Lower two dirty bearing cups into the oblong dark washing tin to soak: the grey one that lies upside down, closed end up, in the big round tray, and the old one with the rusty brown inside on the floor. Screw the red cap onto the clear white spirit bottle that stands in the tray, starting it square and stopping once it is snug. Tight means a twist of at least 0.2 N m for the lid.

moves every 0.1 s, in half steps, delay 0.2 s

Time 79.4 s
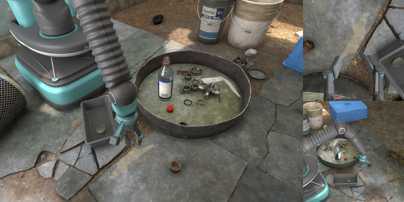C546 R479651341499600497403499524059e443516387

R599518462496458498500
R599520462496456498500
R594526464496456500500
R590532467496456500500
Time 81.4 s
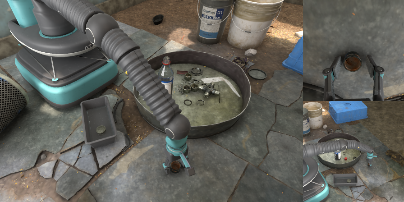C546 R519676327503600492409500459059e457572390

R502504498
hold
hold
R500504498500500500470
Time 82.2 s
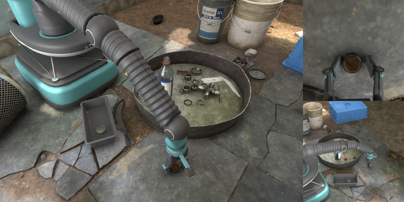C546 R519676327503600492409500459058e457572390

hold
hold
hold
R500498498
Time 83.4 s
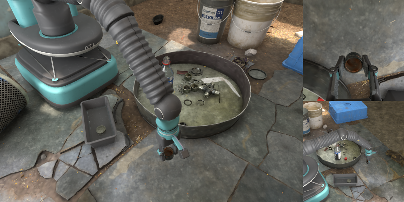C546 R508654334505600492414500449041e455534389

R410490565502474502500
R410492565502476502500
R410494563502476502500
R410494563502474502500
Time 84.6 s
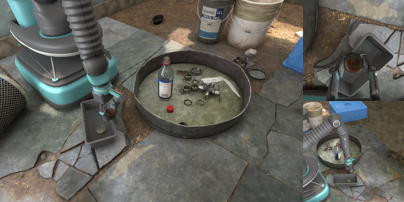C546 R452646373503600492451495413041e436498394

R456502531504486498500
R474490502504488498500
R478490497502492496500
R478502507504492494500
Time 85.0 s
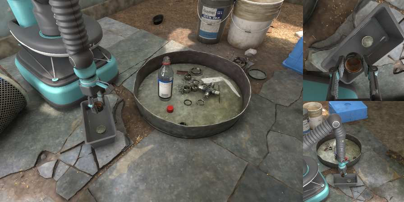C546 R438646383504600494463495407041e430495392

R479510509504494494500
R486510503504496496500
R496504498
hold
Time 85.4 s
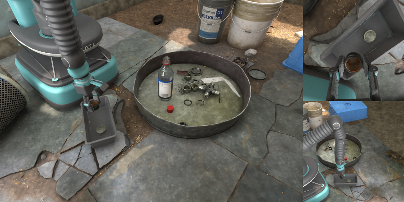C546 R434648385508600496467499405041e426497389

hold
hold
hold
hold
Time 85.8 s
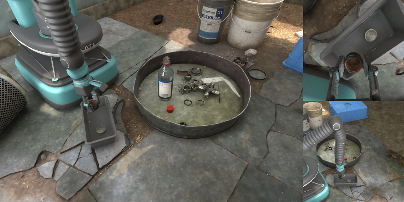C546 R434648386508600497468499405041e426497389

R502498492
hold
hold
R500512494
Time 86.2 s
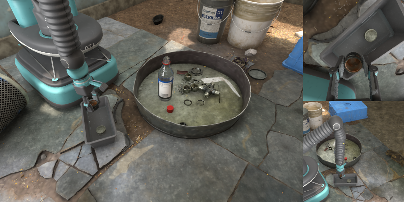C546 R434648386508600497468499405041e426497389

R500532498
R500558502
R500576502
R500572500
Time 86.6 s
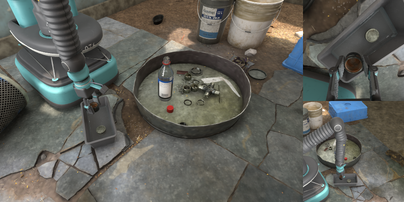C546 R433653386508600497468500405041e427500387

R500556498
R500538498
R502526498
R502514498
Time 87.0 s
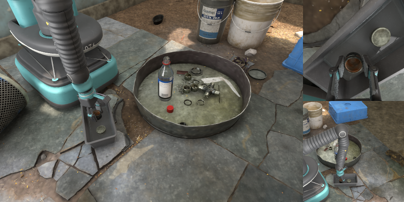C546 R433667386508600497468500405041e431516379

hold
hold
hold
R502508500
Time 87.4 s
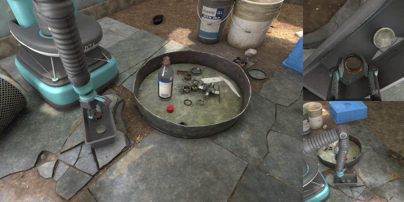C546 R433669386508600497468500405041e432518379

R502514500
R500512498
hold
hold
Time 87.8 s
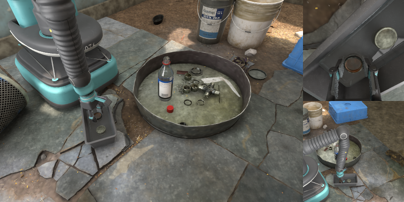C546 R433671386508600497468500405041e432519378

hold
R502502500502500500512
hold
hold
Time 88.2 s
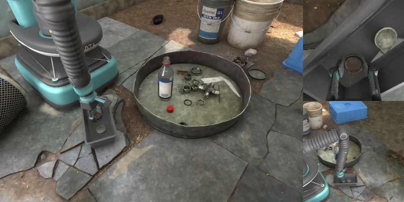C546 R433671386508600497468500405041e432519378

hold
hold
hold
R502494498
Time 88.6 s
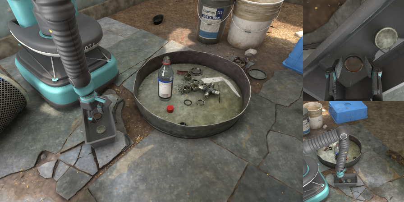C546 R433670386508600497468500405053e432519378

R502478498
R508454497498498502500
R516430497498494504500
R528420496498490506500
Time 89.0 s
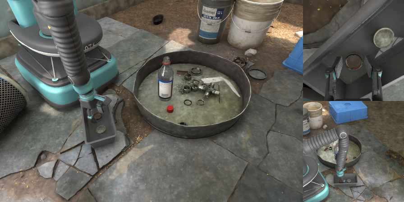C546 R434665386507600497468499405053e432514381

R542428495498482506500
R550442499498478506500
R564456498500476504500
R597456492504464502500
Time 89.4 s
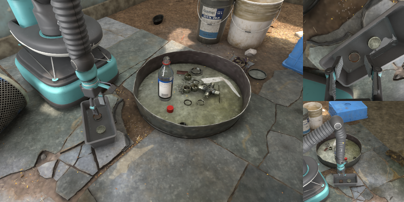C546 R440651386503600495478496403053e433500390

R604472496504458500500
R596490500506462498500
R602498502504462500500
R606500509504458500500
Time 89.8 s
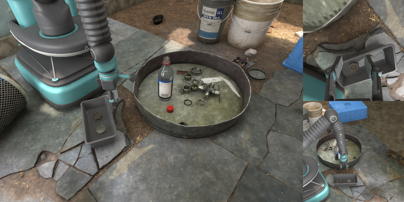C546 R463642386502600497506497400053e443493404

R603506514504456500500
R603512518504458500500
R603518522502458500500
R601522526502458500500
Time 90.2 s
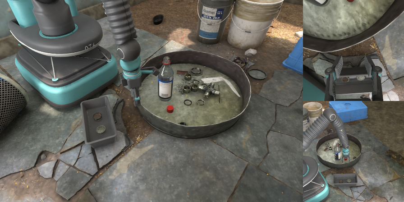C546 R483642389501600499533499406053e450496410

R598528528502458500500
R596534530502458500500
R590542528500458500500
R579548525500460500500
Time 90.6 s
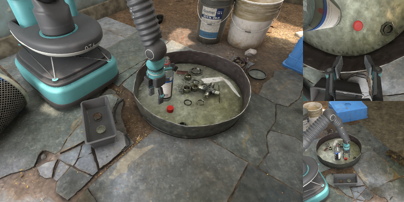C546 R504647395500600500561500421053e462504416

R551548517500470500500
R526542508500482498500
R510528503500492498500
hold
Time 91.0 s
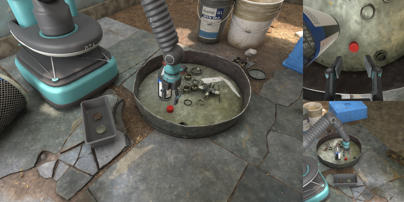C546 R519656400499600500580500440053e472518421

hold
hold
R500520500
R502538502
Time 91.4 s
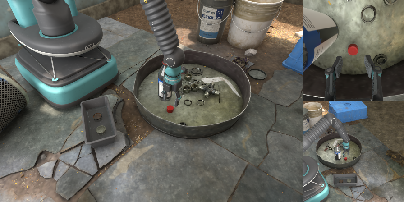C546 R519658400500600500580500440053e473519421

R500558504
R500564504
R500556502
R500538500
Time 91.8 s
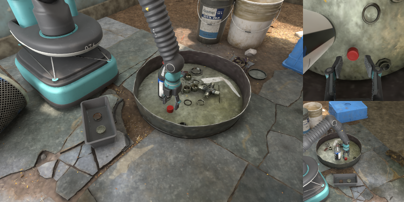C546 R520666400500600500580500440053e475524420

R500520500
hold
hold
hold
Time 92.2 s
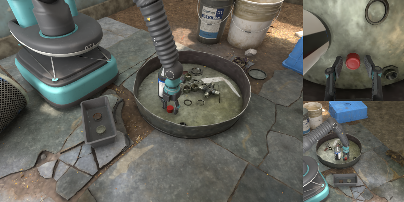C546 R520673401500600500580500440053e477531420

hold
R500502500500500500469
hold
hold
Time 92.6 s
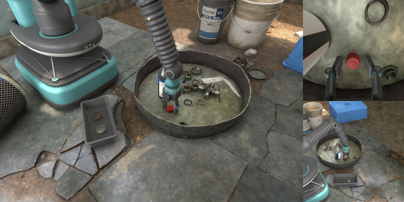C546 R520673401500600500580500440053e476531420

hold
hold
hold
R498500500
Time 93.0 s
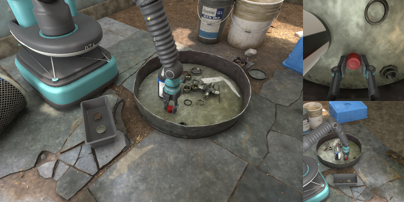C546 R520673401500600499580500440033e476531420

R500486498502498500500
R502464498502494500500
R504434496500482500500
R504412496500470500500
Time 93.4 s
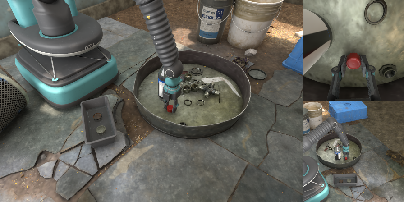C546 R520670400500600500581500441033e476530420

R506398492500460500500
R508394493502452502500
R511390491502446502500
R510392493502442502500
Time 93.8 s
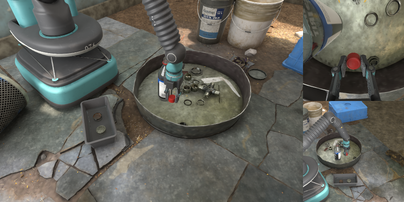C546 R521647399500600499594499467033e470511422

R508392497500438500500
R506394506500436500500
R499398522502436500500
R491410542502438502500
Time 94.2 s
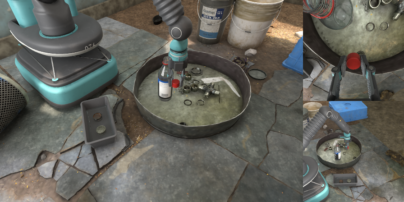C546 R523623399500600499599500512033e461496426

R480430565500442500500
R471452584500448500500
R467478586502458502500
R471500576502466502500
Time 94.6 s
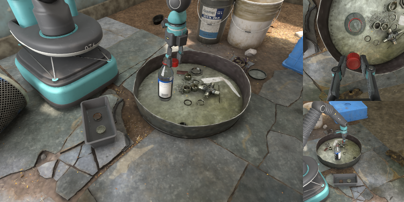C546 R519606412501600499585500552033e453482436

R481518551502480500500
R491526523502490500500
R498520506
R500510500
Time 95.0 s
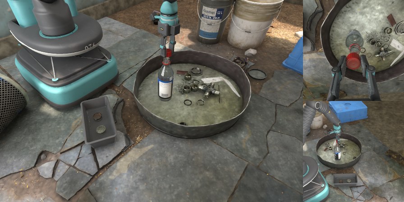C546 R514608423500600499575500566033e451479442

hold
hold
R500504500
R498508502498500496500
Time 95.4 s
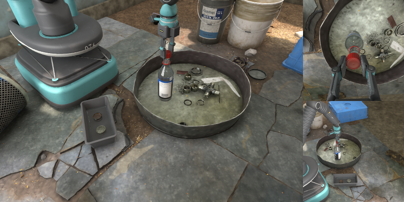C546 R514609423500600500575500567033e452479442

R498510506498500492500
R498510508499500490500
R498510504497500490500
R496510502497500490500
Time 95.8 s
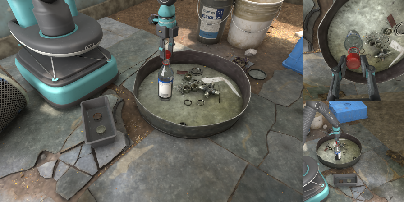C546 R514610425505600498575498566033e451479442

R496510500498500492500
R498510500
R500508498
R502506498
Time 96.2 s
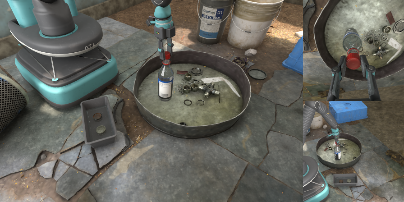C546 R514612425510599496575495566033e450478443

R502504498500500502500
R504504498502500504500
R504506498504500506500
R502506498503500508500
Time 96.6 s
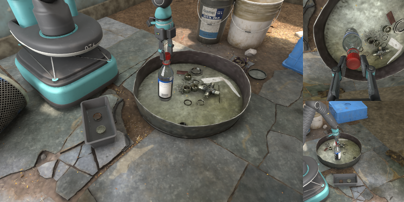C546 R514612425509600496575496566033e451479443

R500508498503500510500
R502508498503500510500
R500510500503500508500
R500512500
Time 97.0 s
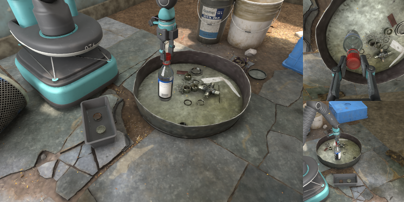C546 R515613425502600499575500566033e454481442

R498514500
R498514500
R498512500
R498512500
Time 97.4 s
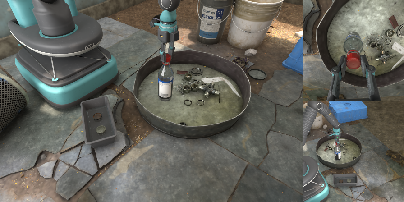C546 R515615425500600499575500566033e455482441

R500510498
R500502498
hold
hold
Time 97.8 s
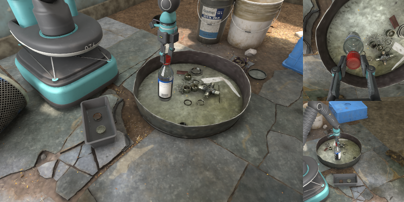C546 R514616425500600499575500566033e455483441

hold
R500502500
hold
R500504500500502500500
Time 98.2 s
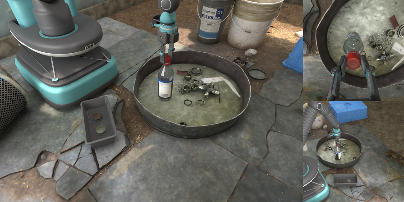C546 R514616425500600499575500566033e455483441

R500510500500510500500
R500516498500520500500
R500522498500534500500
R498524500500548500500
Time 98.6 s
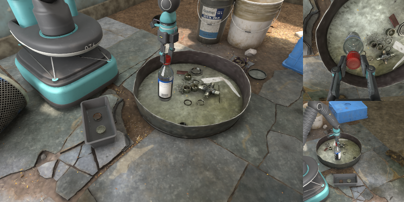C546 R515616425500600499578500562033e455483441

R498526500500564500500
R498528500500576500500
R498528500500582500500
R498528500502584500500
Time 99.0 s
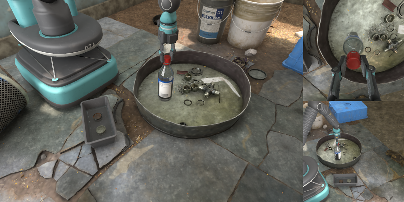C546 R515616425500600499596500528033e456483441

R498528500502584500500
R498528500500582500500
R498528502500582500500
R498528500502582498500
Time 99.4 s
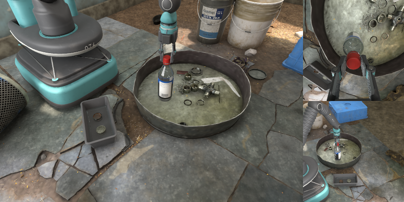C546 R515616424500600499595500468033e456483441

R498528500502584498500
R498528500502584500500
R498528500500582500500
R498528500500582500500
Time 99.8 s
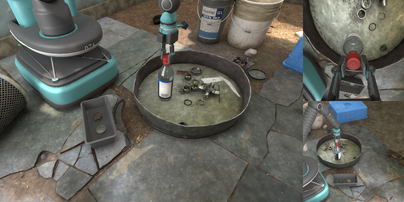C546 R515616424499600499553500415033e456483441

R498528500502584498500
R498528500502584498500
R496528500500582500500
R496528500500582500500
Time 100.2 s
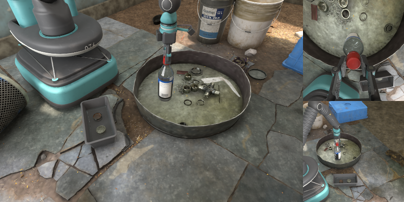C546 R515616424500600500496500400033e456483441

R498528500502582500500
R498526500502584500500
R498528500502584500500
R498528500502582500500
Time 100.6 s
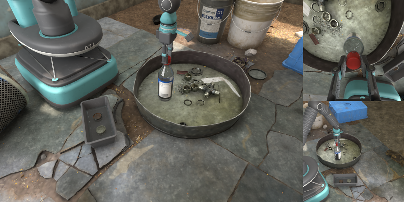C546 R515616424500600499446499416033e456483441

R498528500502582500500
R498528502502584498500
R498528502502584498500
R498528500502582498500
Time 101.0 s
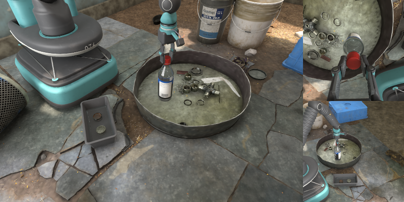C546 R515616424500600499405500469033e456484441

R498528500502582498500
R498528500502584498500
R498530500502584498500
R498528500502582498500
